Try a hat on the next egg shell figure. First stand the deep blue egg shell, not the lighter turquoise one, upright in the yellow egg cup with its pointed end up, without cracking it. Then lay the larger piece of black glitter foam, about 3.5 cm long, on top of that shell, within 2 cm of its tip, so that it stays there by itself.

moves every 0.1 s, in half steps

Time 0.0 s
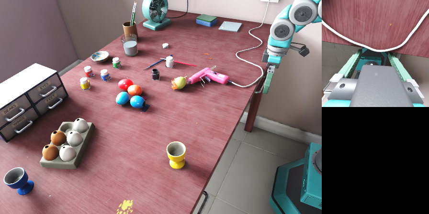C543 R592651431500600500546500589080e644577401

R502500500
R500494502
R500482502e500484500
R502468500e500466500
R502456500e500458500
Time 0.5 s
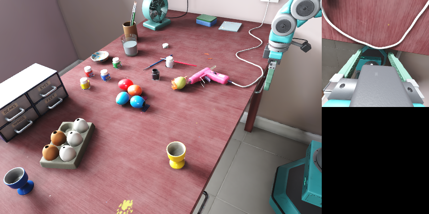C543 R592645431500600500545500589080e644574401

R500450500e500458500
R500452500e500458500
R502456500e500458500
R502458502e500460500
R502462502e500462500
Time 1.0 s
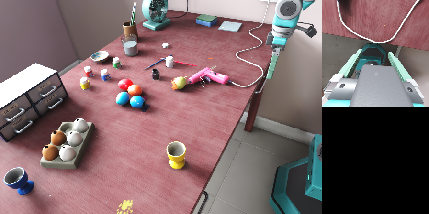C543 R591632431500600500546500589080e643562401

R502464500e500462500
R502464500e500462500
R502472500e500464500
Re500478500
R500496502
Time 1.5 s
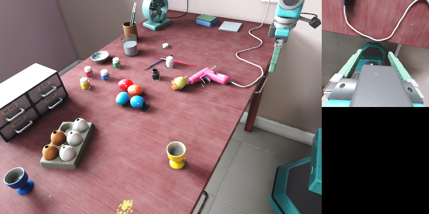C543 R592626430500600500545500589080e644553401

R500498502
hold
hold
R490494498502500502500
R475490493503500505500
R452488485505500509500
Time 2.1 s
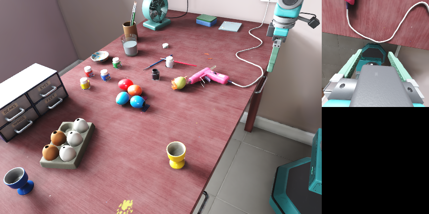C543 R589625430499600501545499589080e642553400

R432488482506500513500
R413488474507500516500
R404490471507500518500
R398492470507500518500
R396494469509500520500
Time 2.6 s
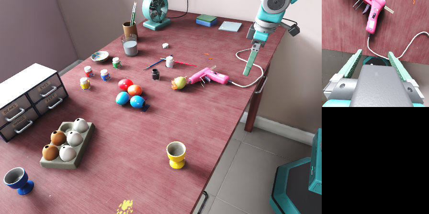C543 R564622423485599508546499589080e630554394

R396496469509500520500
R398496470509500520493
R396496469509500520500
R396496469509500520488
R396496469509500520500
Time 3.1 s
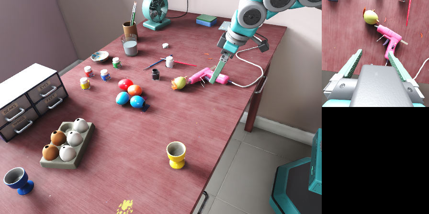C543 R534622414469594517546499589078e615559387

R397498472509500520485
R397500472509500520500
R398498470508500522496
R397500472510500522500
R395500473509500520500
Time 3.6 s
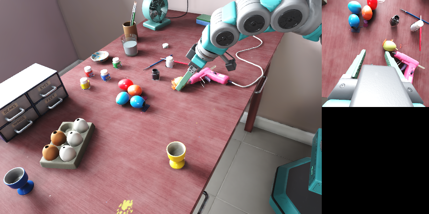C543 R505622405454585525546499589059e597568381

R397504472509500518500
R399510474507498518500
R410512478506498513500
R427514485504500511500
R449514489
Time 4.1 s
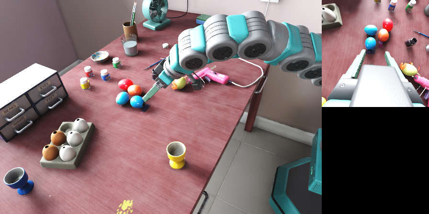C543 R479625398444578530546499589059e577584383

R470508495
R488502500
R500498502
hold
R502500502
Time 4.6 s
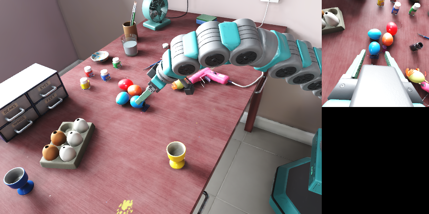C543 R474626397443577530546500589059e573588384

R502500502500500500497
R498506502500500500496
R493514503
R489524504500498500497
R487530506
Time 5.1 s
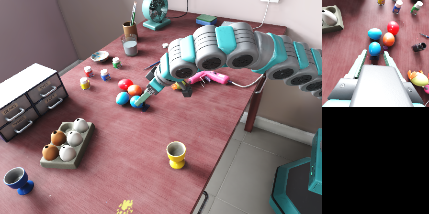C543 R473629398443577530546499589052e572589384

R489528504500500502497
R491522503
R495514503
R497510504
hold
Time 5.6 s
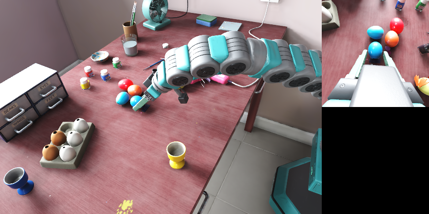C543 R470636399443576530546500589049e570592384

R502500500
R502498500500500500497
R502498500500500500496
hold
hold
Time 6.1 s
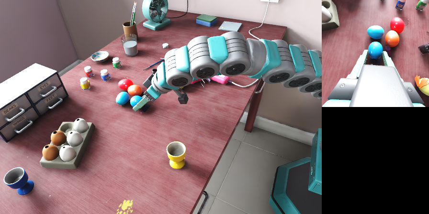C543 R470637399443576530546500589045e570592384

R504498501500500500497
hold
R502498500
hold
hold
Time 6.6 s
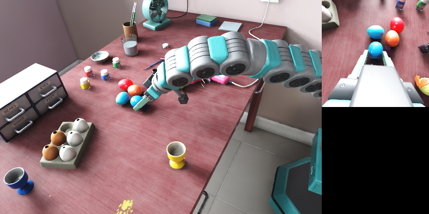C543 R470637399443576530546500589043e570592384

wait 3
R504496501
hold
R504496503
hold
R502496500
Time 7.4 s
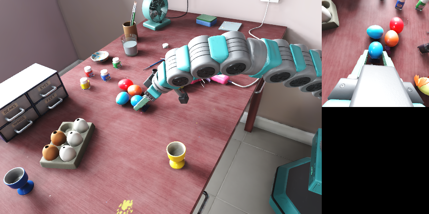C543 R470636399443577530546500589043e571592384

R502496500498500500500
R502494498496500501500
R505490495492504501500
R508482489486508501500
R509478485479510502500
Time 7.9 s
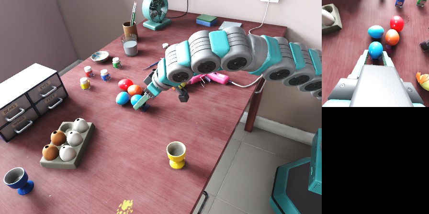C543 R471634397443578525549508587043e570591385

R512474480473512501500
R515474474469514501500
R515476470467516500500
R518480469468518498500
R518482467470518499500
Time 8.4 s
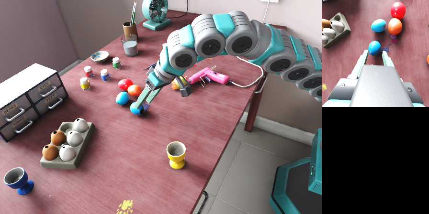C543 R474628389446584510562532572043e571586389

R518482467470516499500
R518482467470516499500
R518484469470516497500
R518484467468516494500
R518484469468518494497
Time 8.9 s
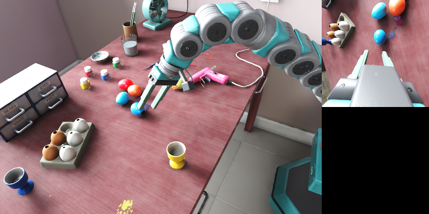C543 R479624380449585493573548549042e573582390

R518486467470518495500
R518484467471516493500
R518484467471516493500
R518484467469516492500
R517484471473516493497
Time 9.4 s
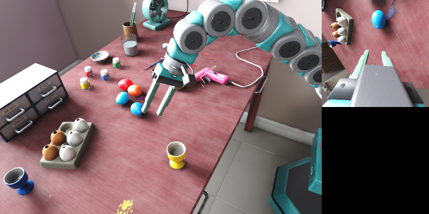C543 R483621370452585477582553522036e575579391

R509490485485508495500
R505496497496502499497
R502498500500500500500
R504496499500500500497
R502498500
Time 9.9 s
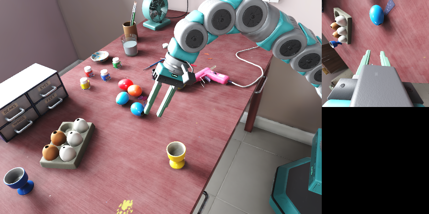C543 R484620369453584474584552517030e576578392

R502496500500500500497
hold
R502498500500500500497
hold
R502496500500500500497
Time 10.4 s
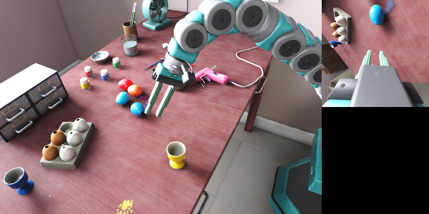C543 R484620369453584474584552517024e575579392

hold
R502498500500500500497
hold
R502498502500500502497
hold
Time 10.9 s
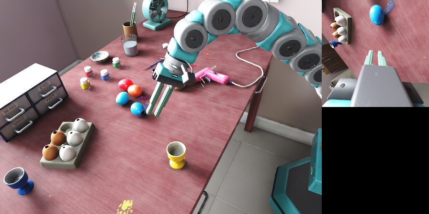C543 R484620369453584474584552517015e575579392

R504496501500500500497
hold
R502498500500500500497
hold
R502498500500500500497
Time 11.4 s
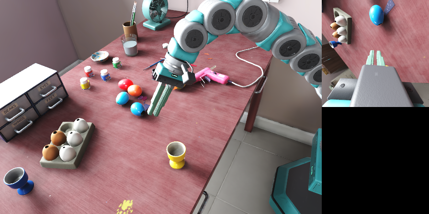C543 R484620369453585475584552517004e575579392

hold
R502496500500500500540
R502496502502500502540
R499498506506498503540
R498498510514496502540
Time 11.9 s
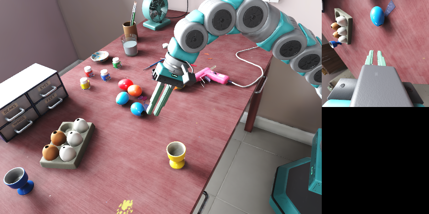C543 R484620370452585477583552520017e575579391

R494500513520496503540
R491500517526496505537
R490504521530496505500
R490506523532494506500
R492504523532494504500
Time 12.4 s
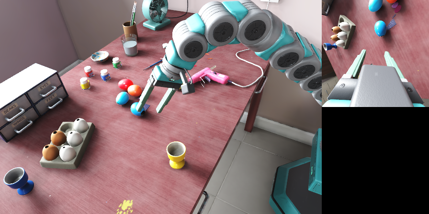C543 R481621375449586498579548538058e573582386

R490504521532494504500e485524473
R490504521532494504500e492514464
R492500521532494504500e491516468
R491502519532494502500e487524469
R490504521532496502500e485528471
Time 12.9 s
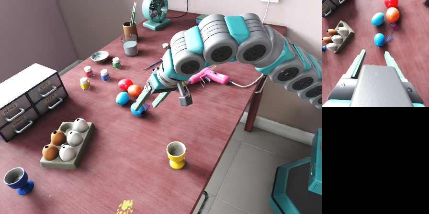C543 R477623380447582521576535555058e570587378

R491504519532496502500
R490504523532494502500
R490506521533494500500
R491506517529496499500
R491508515524498500500
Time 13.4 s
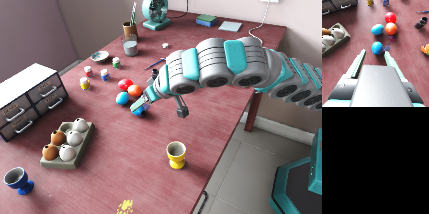C543 R474625385446573541573517566058e568593371

R495504515518498501500
R498500510510498500500
hold
R502502502502500500500
hold
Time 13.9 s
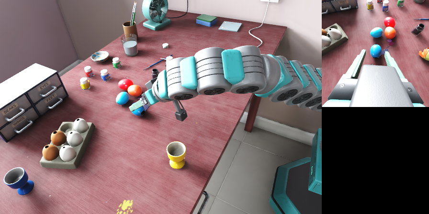C543 R473626387445570546572512568058e568595369

hold
R499508504
R497516506498502500497
R495524507
R492530509
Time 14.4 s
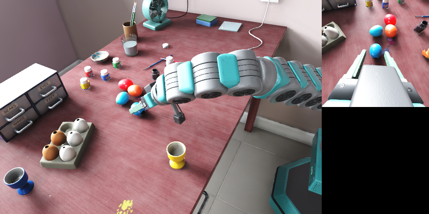C543 R472631388446571546573512567055e567596369

R494526509
R494522509500500502497
R497516506
R497510504500500500497
hold
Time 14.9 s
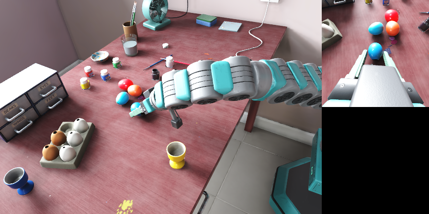C543 R470636390446570546573512567049e567597370

hold
R504498501500500500497
hold
R502498500500500500497
hold
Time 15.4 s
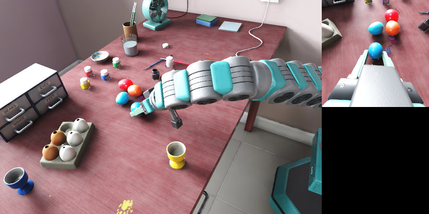C543 R470636390446570546573512567043e567597370

R502496500500500500497
hold
R502498500
R502498500500500502496
R502498500500500502509
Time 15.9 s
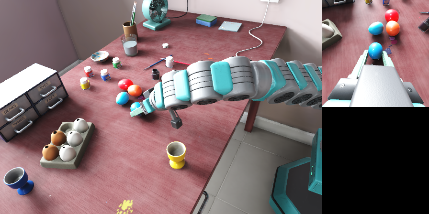C543 R470636390446570546573512567043e567597370

hold
hold
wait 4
R504494499496500499500
R507488497490502500500
R509482494484504501500
